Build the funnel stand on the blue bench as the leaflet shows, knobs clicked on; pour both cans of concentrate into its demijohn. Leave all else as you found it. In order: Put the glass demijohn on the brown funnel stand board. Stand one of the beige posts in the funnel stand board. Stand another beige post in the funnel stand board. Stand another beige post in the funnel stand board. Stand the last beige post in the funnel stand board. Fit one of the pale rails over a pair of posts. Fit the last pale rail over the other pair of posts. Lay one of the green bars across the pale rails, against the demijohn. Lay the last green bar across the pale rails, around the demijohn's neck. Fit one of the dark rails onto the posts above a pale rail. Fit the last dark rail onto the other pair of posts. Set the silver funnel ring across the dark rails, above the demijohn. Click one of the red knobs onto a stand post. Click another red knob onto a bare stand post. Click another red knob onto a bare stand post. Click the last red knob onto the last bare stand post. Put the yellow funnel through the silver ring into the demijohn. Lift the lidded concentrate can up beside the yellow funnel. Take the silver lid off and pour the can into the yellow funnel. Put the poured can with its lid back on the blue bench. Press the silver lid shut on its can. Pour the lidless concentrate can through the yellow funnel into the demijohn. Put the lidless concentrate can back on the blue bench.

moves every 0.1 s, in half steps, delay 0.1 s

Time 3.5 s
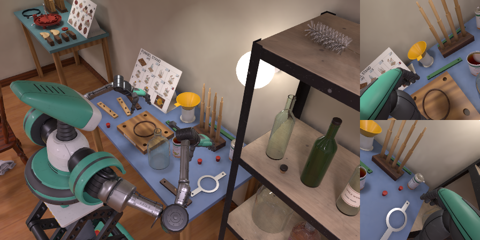C541 R526764494499600500573501568096t515488623i521606624m504606625r487607622l472604602e500745397 L451764578500600500427500432096t515512623i521394624m504394625r487393622l472396602e359757571

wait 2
Li501500500r500511501l500502501
Li502500500m501500500r500542494l502524507
Li502500500m502500500r502563467l506554496
Lr503550448l507560468
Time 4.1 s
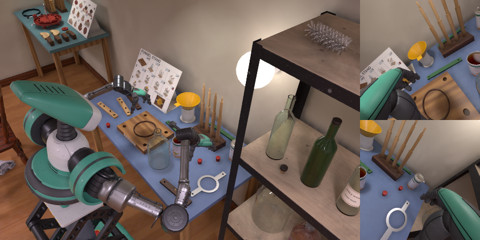C541 R526764494499600500573501568096t515488623i521606624m504606625r487607622l472604602e500745397 L451764578500600500427500432096t515512623i523395624m505394625r489451601l476439605e359757571

Lr502522458l505537455
Ll501510466
Ll500500486
Li501502501r500499495l500499494
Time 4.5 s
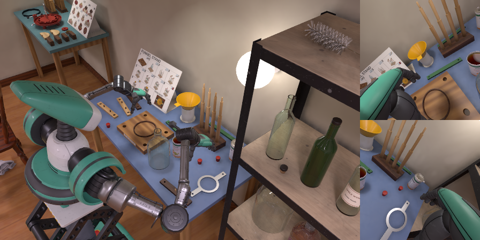C541 R526764494499600500573501568096t515488623i521606624m504606625r487607622l472604602e500745397 L451764578500600500427500432096t515512623i523394624m506394625r490461571l478462563e359757571

L508494488500504500500t500494501i500509501m500506500
L521486468499510501500t500489501i500514501m500512500
L537478442499516501500t500488501i500512500m500512500
L551472419499520501500t500487500i500510500m500512500
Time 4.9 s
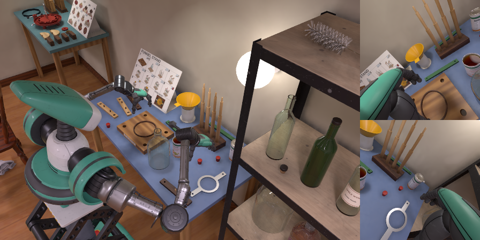C541 R526764494499600500573501568096t515488623i521606624m504606625r487607622l472604602e500745397 L456761570499600499422499438077t515500624i523409625m506406625r490460566l478461560e364757571

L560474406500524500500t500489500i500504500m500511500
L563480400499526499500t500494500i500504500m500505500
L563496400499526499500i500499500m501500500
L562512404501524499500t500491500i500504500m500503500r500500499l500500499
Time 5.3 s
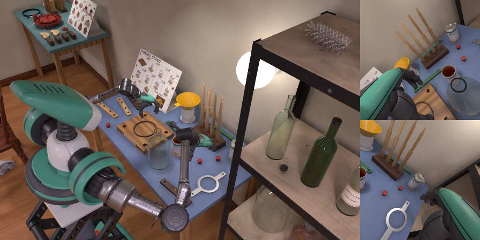C541 R526764494499600500573501568096t515488623i521606624m504606625r487607622l472604602e500745397 L469759550499600499412499452064t515492624i523413626m506413625r490460566l478461560e380757567

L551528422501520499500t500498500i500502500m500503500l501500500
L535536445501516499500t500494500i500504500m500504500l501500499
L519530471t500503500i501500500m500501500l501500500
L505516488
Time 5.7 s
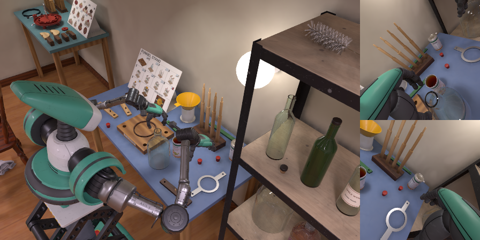C541 R526764494499600500573501568096t515488623i521606624m504606625r487607622l472604602e500745397 L476764540499600500408499460056t515487624i524416626m506416625r490460566l479461559e387759563

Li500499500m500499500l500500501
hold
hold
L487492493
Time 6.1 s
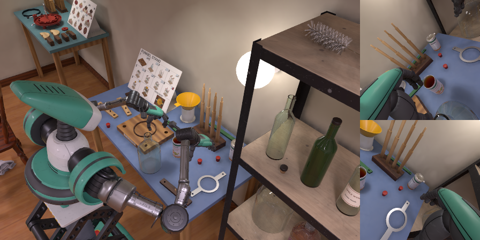C541 R526764494499600500573501568096t515488623i521606624m504606625r487607622l472604602e500745397 L476765540500600500408500460060t515490624i524416626m506416625r490460566l479461560e387760563

L472486483
L455486472500502497500e481500509
L445492465
L454506471
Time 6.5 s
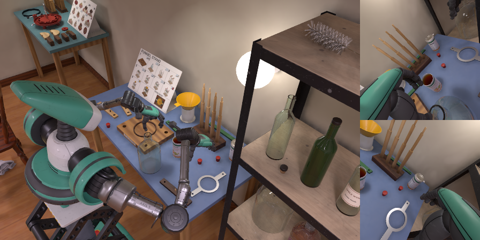C541 R526764494499600500573501568096t515488623i521606624m504606625r487607622l472604602e500745397 L468763535501600500408501461060t515490624i524416626m506416625r490460566l479461560e383760564

L470514480500500503500
L487512491
hold
hold
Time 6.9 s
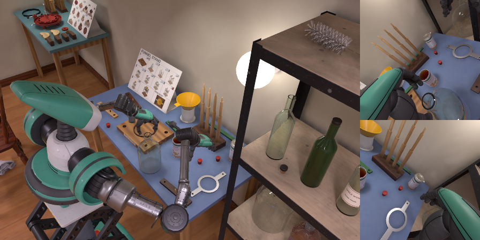C541 R526764494499600500573501568096t515488623i521606624m504606625r487607622l472604602e500745397 L464765533500600500408500461060t515490624i524416626m506416625r490460566l479461560e381761564

L500500500
hold
L500508500
L499520499
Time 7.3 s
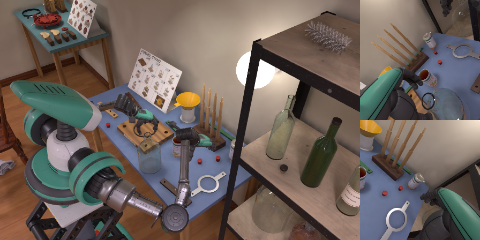C541 R526764494499600500573501568096t515488623i521606624m504606625r487607622l472604602e500745397 L464765533500600500408500461060t515490624i524416626m506416625r490460566l479461560e381762564

L499532499
L499538499
L499536499t500494500i500505500m500506500
L500530500t500489500i500511500m500511500
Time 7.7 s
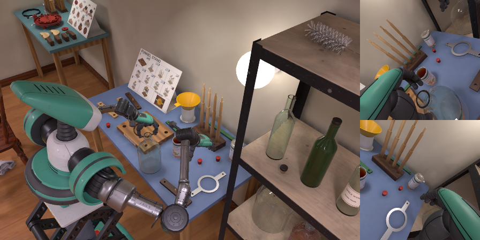C541 R526764494499600500573501568096t515488623i521606624m504606625r487607622l472604602e500745397 L464772532500600500408500461057t515489624i524417626m506417625r490460566l479461560e378765564

L500520500t500488500i500512500m500512500
L500510500t500489500i500512500m500512500
Lt500490500i500506500m500507500
Lt500501500i500502500m500501500
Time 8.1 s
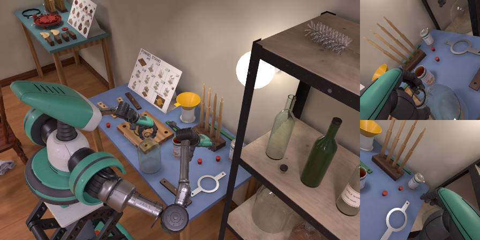C541 R526764494499600500573501568096t515488623i521606624m504606625r487607622l472604602e500745397 L464775532500600500408500461034t515479625i524429626m506429626r490460566l479461560e377766563

Lt501488497i499507498m500506497r500500499l500500499
Lt503474492i498514496m500513495r500500497l500500497
Lt504464487i498519494m499517493l501500497
Lt504466487r500500497
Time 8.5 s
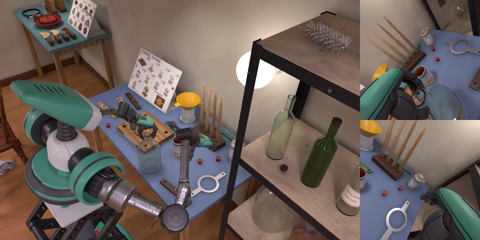C541 R526764494499600500573501568096t515488623i521606624m504606625r487607622l472604602e500745397 L464775532500600500408500461032t515477624i524430625m506430625r490460563l479461557e377766563

Lt504464486i497520494m499519493r500500497l501499497
hold
Lr500500497l500500498
L500496500r500499497l500500498
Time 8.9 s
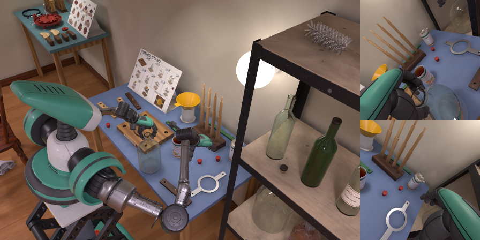C541 R526764494499600500573501568096t515488623i521606624m504606625r487607622l472604602e500745397 L464775532500600500408500461031t514476624i524430625m505430625r490460560l479460554e377766563

L499484501
L500468503t506465487r500499498l500499498
L499448507
L499434513499498499500
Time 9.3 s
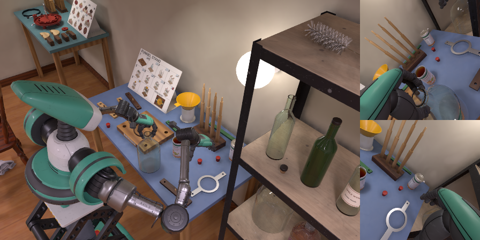C541 R526764494499600500573501568096t515488623i521606624m504606625r487607622l472604602e500745397 L464771533500600500408500461031t517477624i523430626m505431625r490459557l478459552e378764564

L497426530499494499500t502466487m501517493r500499499l500499499
R499498499 L495426547500492500500t500467487i498519494m501516493e505460521
L490430570500490500500e483442533
L486434585500486500500t500467488r499499499e473442535
